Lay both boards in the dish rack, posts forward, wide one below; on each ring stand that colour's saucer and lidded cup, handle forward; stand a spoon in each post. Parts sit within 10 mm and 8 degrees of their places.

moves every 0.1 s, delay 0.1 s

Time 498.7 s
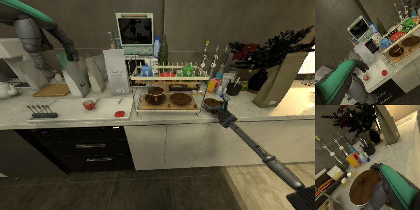C537 R592607394465536587593500537096t515475615i521618617m504619618r487618615l472614595e596587260 L437519320500598517499517402076t515499625i524408625m507408625r490460566l479461560e377527254 E500530

Rt500506504i500486507m500487506r500488506l500490507
Rt500494496i500497501m500487503r500487503l499491505
Rm500488501r500488501l499490505
Rm500489501r500489500l500492504
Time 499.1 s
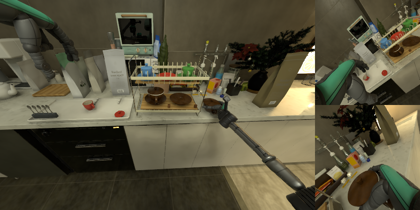C537 R592607394465536587593500537096t514477617i521608623m504602625r487602622l472599605e596587260 L437519320500598518499518402076t515499625i524408625m507408625r490460566l479461560e377527255 E500530

Ri500501500m500494501r500495500l500501500
Rt501513506i500492503m500498501r500503500l500505498
Rt501529510i500482505m500495500
Rt502539509i499477504m500489499
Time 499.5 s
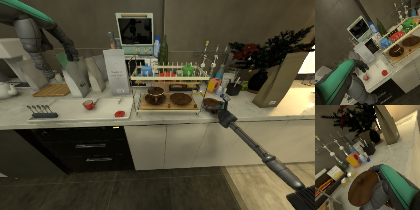C537 R592607394465536587593500537096t515478617i521606624m504597626r487597622l472598606e596587260 L437519320500598518499518402076t515499625i524408625m507408625r490460566l479461560e377527255 E500530

Rm500486499
Rt502531505i499479504m500483499r500499500l500499500
hold
Rt499527503i500477505m501482499
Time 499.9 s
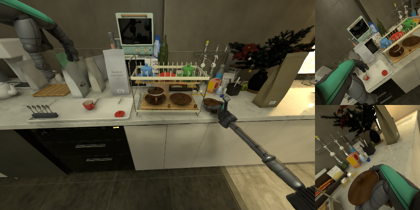C537 R592607394465536587593500537096t517490622i521604624m503598626r487598622l472598606e596587260 L437519320500598517499517402076t515499625i524408625m507408625r490460566l479461560e377527255 E500530

Rt497527502
hold
Rt495526502i498473505m502483499
hold
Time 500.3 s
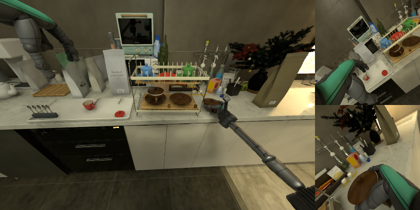C537 R592607394465536587593500537096t518490623i523606624m503598626r487598622l472598605e596587260 L437519320500598518499518402076t515499625i524408625m507408625r490460566l479461560e377527255 E500530

hold
R500489499t495525501
R500479494
R499475477
